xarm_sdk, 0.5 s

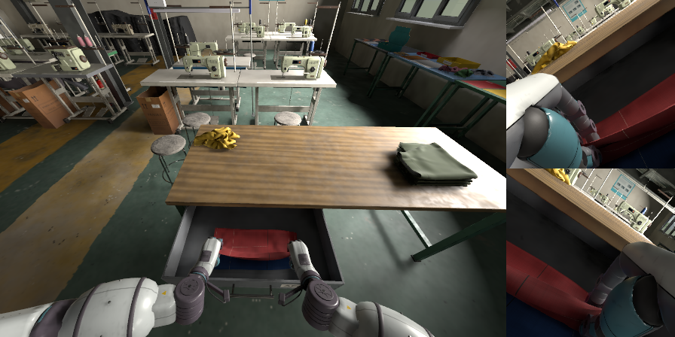R 431 -162 715, 34 -1 -94, 94 -1 34, 0, tips 21 50 154, 29 68 155, 6 64 155. L 442 151 716, 35 -1 -94, -94 3 -35, 0, tips 23 -52 152, 30 -72 153, 5 -63 154. Base. Head 0 45. Camera 183 0 1472, 71 0 -71, 0 -100 0
right.set_servo_cartesian([430.5, -162.3, 715.2, 160.3, 0.1, 89.2])
right.set_gripper_position(0)
right.move_thumb(21.2, 50.5, 153.8)
right.move_index(28.8, 67.9, 155.1)
right.move_middle(5.7, 64.5, 154.9)
left.set_servo_cartesian([442.2, 151.0, 715.6, -159.6, 0.1, -91.7])
left.set_gripper_position(0)
left.move_thumb(23.1, -52.4, 151.9)
left.move_index(30.2, -71.7, 152.8)
left.move_middle(5.5, -63.2, 153.7)
base.move(0.0, 0.0, 0.0)
head.move(0.0, 45.0)

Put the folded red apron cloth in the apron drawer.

right.set_servo_cartesian([430.1, -162.5, 711.1, 160.2, 0.1, 89.2])
right.move_thumb(25.2, 84.5, 137.9)
right.move_index(28.8, 45.9, 145.1)
right.move_middle(6.7, 55.5, 148.9)
left.set_servo_cartesian([441.1, 152.1, 711.3, -159.5, 0.1, -91.7])
left.move_thumb(25.1, -79.4, 138.9)
left.move_index(29.2, -56.7, 146.8)
left.move_middle(6.5, -55.2, 148.7)
